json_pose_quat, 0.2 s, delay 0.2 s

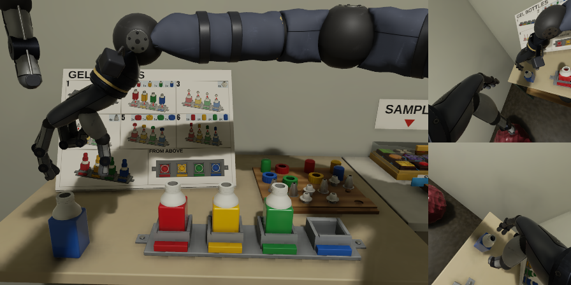R 675 101 148, -1 1 -100, 71 71 -1, 62, tips 15 8 124, 24 85 125, 6 85 125, -10 40 66, -21 39 60. L 523 227 323, 0 0 -100, -100 0 0, 96, tips 15 12 123, 21 -106 124, 4 -106 125, -13 -107 122, -28 -104 102. Base. Camera 201 323 351, 62 -72 -31, -75 -66 2
{"right": {"position": [0.675, 0.101, 0.148], "rotation": [0.007, -0.383, -0.924, 0.000], "gripper": 0.062, "thumb": [0.015, 0.008, 0.124], "index": [0.024, 0.085, 0.125], "middle": [0.006, 0.085, 0.125], "ring": [-0.010, 0.040, 0.066], "little": [-0.021, 0.039, 0.060]}, "left": {"position": [0.523, 0.227, 0.323], "rotation": [0.000, -0.707, 0.707, 0.000], "gripper": 0.096, "thumb": [0.015, 0.012, 0.123], "index": [0.021, -0.106, 0.124], "middle": [0.004, -0.106, 0.125], "ring": [-0.013, -0.107, 0.122], "little": [-0.028, -0.104, 0.102]}, "base": [0.000, 0.000, 0.000]}

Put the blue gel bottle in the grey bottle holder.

{"right": {"position": [0.690, 0.119, 0.130], "rotation": [0.000, -0.380, -0.925, -0.002], "thumb": [0.015, 0.007, 0.124]}}
